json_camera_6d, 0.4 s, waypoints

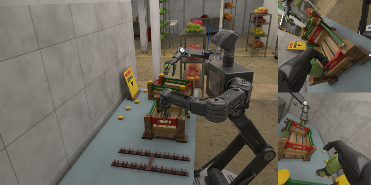R 241 -146 1687, -20 97 11, -68 -6 -73, 78, tips 15 -1 124, 24 91 126, 6 95 125, -10 40 66, -21 39 60. L 157 155 1310, -19 88 43, -30 37 -88, 7, tips 15 -34 125, 24 -56 125, 7 -55 126, -10 -43 56, -22 -42 51. Base. Camera 804, -7 -92 -39
{"right": {"position": [0.241, -0.146, 1.687], "rotation": [0.703, 0.220, -0.676, -0.683, -0.058, -0.729], "gripper": 0.078, "thumb": [0.015, -0.001, 0.124], "index": [0.024, 0.091, 0.126], "middle": [0.006, 0.095, 0.125], "ring": [-0.010, 0.040, 0.066], "little": [-0.021, 0.039, 0.060]}, "left": {"position": [0.157, 0.155, 1.310], "rotation": [0.934, 0.298, -0.197, -0.302, 0.365, -0.881], "gripper": 0.007, "thumb": [0.015, -0.034, 0.125], "index": [0.024, -0.056, 0.125], "middle": [0.007, -0.055, 0.126], "ring": [-0.010, -0.043, 0.056], "little": [-0.022, -0.042, 0.051]}, "base": [0.000, 0.000, 0.000]}

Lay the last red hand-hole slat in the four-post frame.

{"right": {"position": [0.147, -0.122, 1.686], "rotation": [0.623, 0.239, -0.745, -0.768, 0.009, -0.640], "gripper": 0.059, "thumb": [0.015, 0.010, 0.124], "index": [0.024, 0.084, 0.126], "middle": [0.006, 0.084, 0.125], "ring": [-0.010, 0.040, 0.066], "little": [-0.021, 0.039, 0.059]}, "left": {"position": [0.153, 0.123, 1.296], "rotation": [0.937, 0.292, -0.195, -0.298, 0.371, -0.879], "gripper": 0.027, "thumb": [0.015, -0.026, 0.125], "index": [0.024, -0.068, 0.126], "middle": [0.007, -0.069, 0.125], "ring": [-0.010, -0.041, 0.060], "little": [-0.021, -0.040, 0.056]}, "base": [0.000, 0.000, 0.000]}
